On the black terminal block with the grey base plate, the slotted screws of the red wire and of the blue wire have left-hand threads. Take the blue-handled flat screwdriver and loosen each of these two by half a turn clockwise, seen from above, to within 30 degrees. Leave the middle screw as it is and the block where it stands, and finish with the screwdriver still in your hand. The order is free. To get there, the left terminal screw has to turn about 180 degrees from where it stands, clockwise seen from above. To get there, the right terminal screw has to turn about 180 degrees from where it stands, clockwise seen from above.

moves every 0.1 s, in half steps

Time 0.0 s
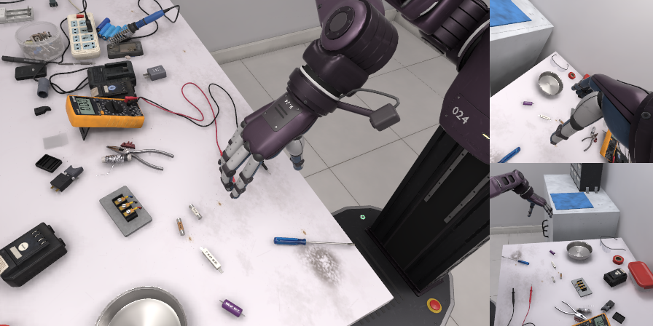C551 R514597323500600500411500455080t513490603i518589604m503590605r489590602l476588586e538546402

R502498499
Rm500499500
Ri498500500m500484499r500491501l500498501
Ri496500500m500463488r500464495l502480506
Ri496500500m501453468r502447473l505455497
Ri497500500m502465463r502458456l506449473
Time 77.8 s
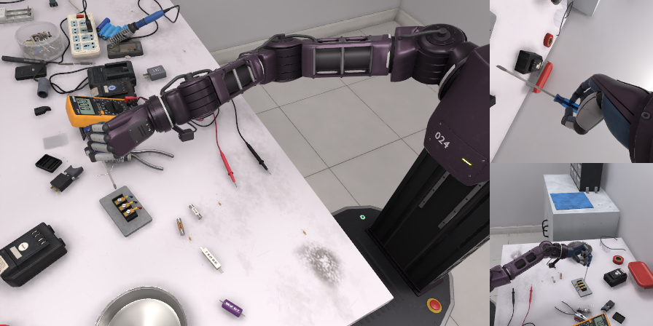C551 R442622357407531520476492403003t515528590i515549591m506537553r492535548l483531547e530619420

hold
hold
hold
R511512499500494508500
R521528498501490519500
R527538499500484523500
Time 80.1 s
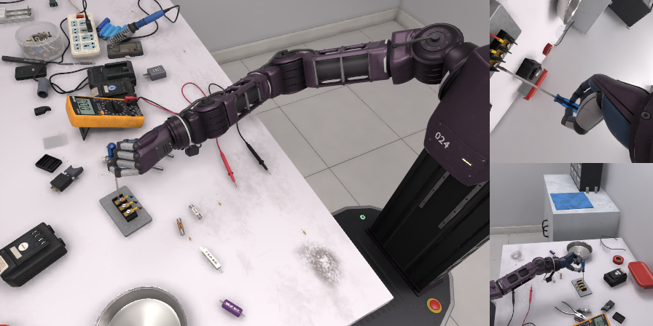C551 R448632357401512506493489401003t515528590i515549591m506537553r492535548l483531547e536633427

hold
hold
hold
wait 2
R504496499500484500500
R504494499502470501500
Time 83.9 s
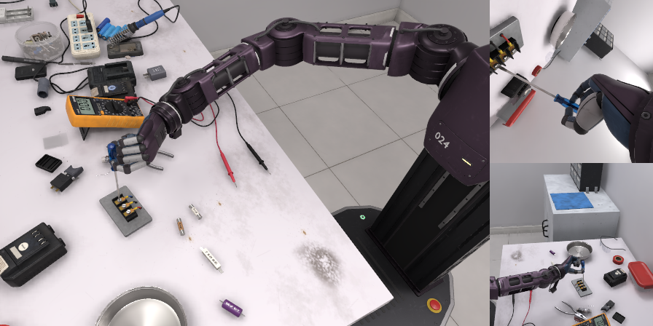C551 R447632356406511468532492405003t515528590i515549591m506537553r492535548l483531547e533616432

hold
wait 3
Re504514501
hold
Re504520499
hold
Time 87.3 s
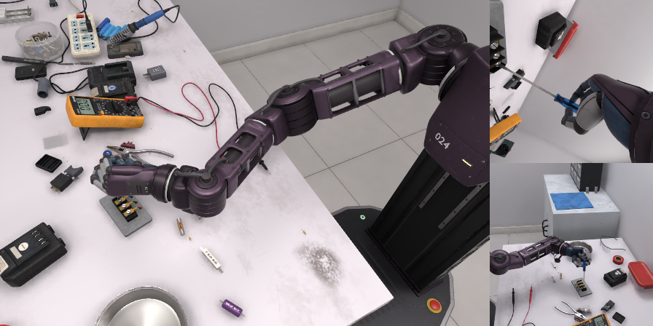C551 R447632355439510579420492440003t515528590i515549591m506537553r492535548l483531547e534626387

hold
hold
R502492499
R502484501
R498470506495500496500
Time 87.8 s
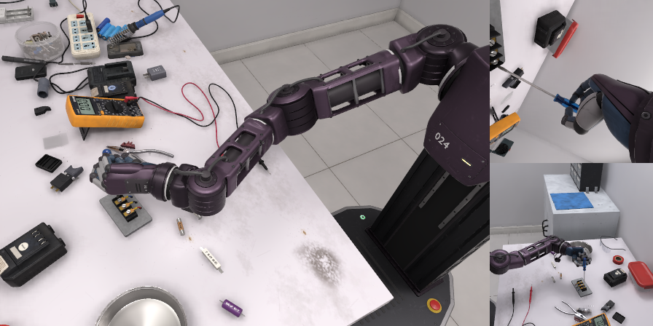C551 R447630355439510579420492440003t515528590i515549591m506537553r492535548l483531547e534625387

R495460511489500493500
R489454518484500489500
R486456519482500489500
R486468519484500489500
R489482516486500490500
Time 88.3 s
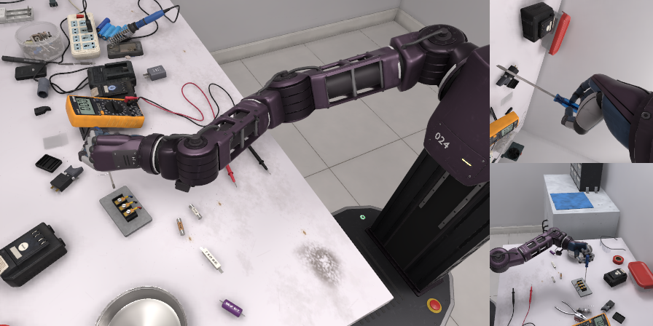C551 R444622359441525577420492441003t515528590i515549591m506537553r492535548l483531547e531620390

R495492509
hold
hold
hold
hold
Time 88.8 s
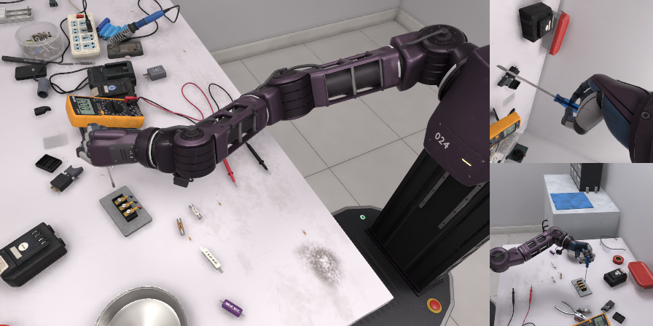C551 R443622360441528576420492441003t515528590i515549591m506537553r492535548l483531547e531619390

hold
hold
hold
hold
hold
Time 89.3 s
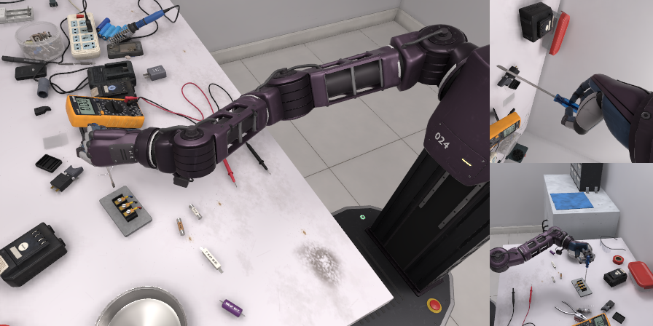C551 R443622360441528576420492441003t515528590i515549591m506537553r492535548l483531547e531619390

done
